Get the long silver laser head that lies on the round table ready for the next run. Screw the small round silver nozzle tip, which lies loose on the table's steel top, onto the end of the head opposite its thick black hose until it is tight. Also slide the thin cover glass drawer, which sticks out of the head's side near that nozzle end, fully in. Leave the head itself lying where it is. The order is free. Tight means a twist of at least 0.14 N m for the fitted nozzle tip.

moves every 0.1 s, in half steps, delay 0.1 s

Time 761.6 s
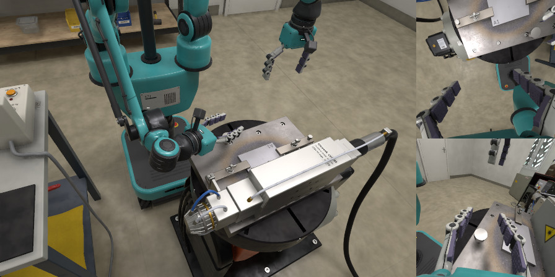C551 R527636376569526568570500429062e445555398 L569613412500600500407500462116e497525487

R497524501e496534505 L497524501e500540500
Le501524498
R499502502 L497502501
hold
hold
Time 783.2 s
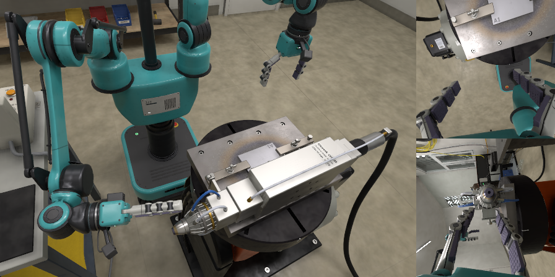C551 R490640311599504513492595531054e419574381 L569618411500600500407500462116e497532487

R552500622491536514500
R566508613490534516500
R570512591488532515500
R565512561488528515500
R546508533490520511500
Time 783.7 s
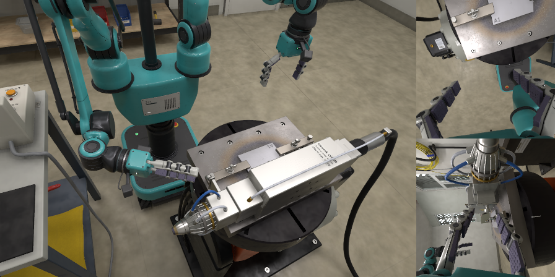C551 R500641334598513486491596527054e425556397 L569619411500600500407500462116e497532487

hold
R509500505
hold
hold
R499496502500500500460
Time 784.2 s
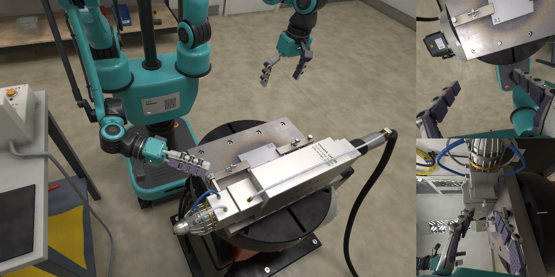C551 R506642338596517477488596524054e429553401 L569619411500600500407500462116e497532487

R499496502500500500460
R497496501500500500460
R497498501500500500460
R497498501500500500471
hold
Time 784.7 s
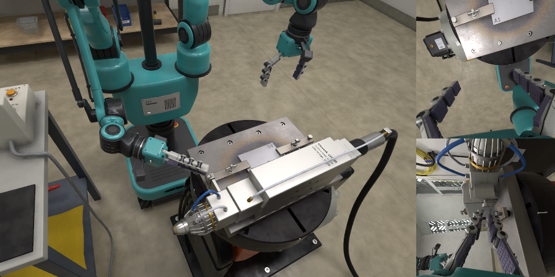C551 R506642338596517477488596524014e429553401 L569619411500600500407500462116e497532487

hold
hold
hold
R501496496
R503496491
R509496482
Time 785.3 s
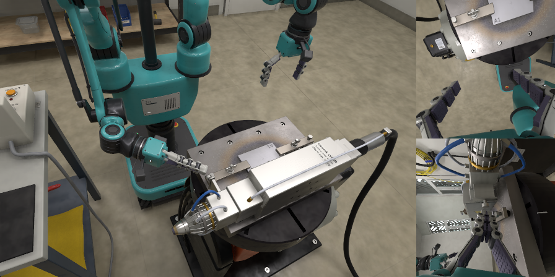C551 R506642338596518477488596524000e429553401 L569619411500600500407500462116e497532487

R512496477
R514496471
R515496469
R516496467
R516496467
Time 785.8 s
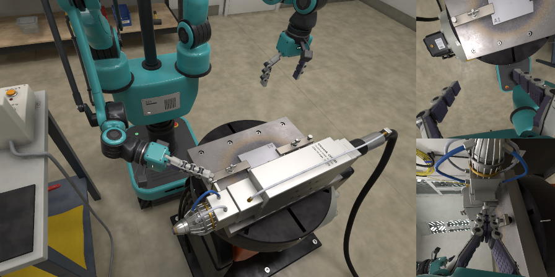C551 R508642333596518477488596524000e430554400 L569619411500600500407500462116e497532487

R514498471498502499500
R511498476
R509498482
R505496487
R503496492
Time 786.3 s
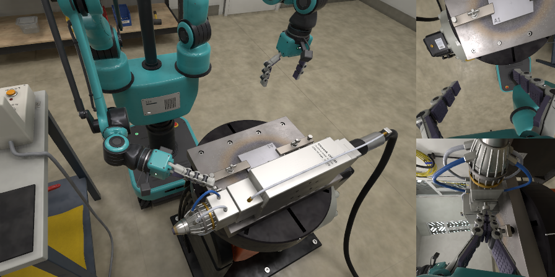C551 R511642327596517477488597523000e431556398 L569619411500600500407500462116e497532487

R502496494
hold
hold
R485488512500502500540
R469474527500502500540
R455448543500500500540
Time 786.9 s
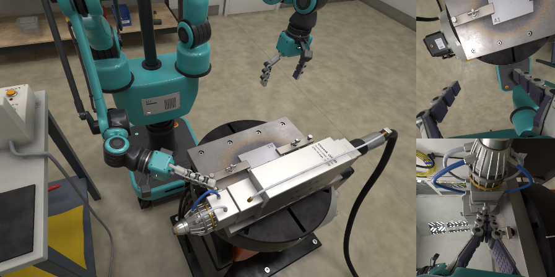C551 R511642327596517477488596523000e431556398 L569619411500600500407500462116e497532487

R448422552501500498540
R450402552501500498523
R455394548
R464404540
R474420531
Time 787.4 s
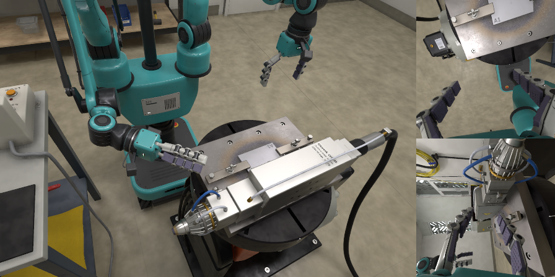C551 R502628336596518476488596524060e424544412 L569619411500600500407500462116e497532487

R483448519
hold
R496488505
hold
hold
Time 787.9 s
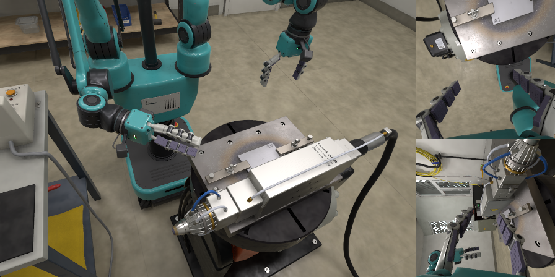C551 R499618339596517476488596524060e421539423 L569619411500600500407500462116e497532487

hold
hold
hold
hold
hold
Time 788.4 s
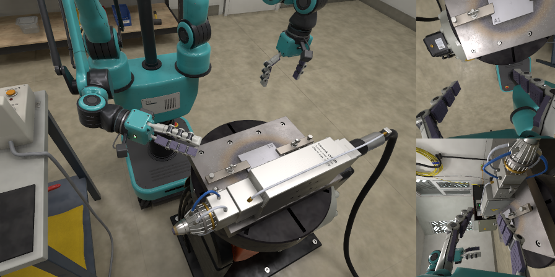C551 R499618340596517476489596524060e421539423 L569619411500600500407500462116e497532487

hold
hold
hold
hold
hold
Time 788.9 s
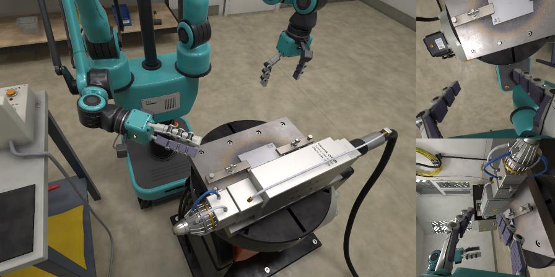C551 R499618340596517476489596524060e421539423 L569619411500600500407500462116e497532487

done
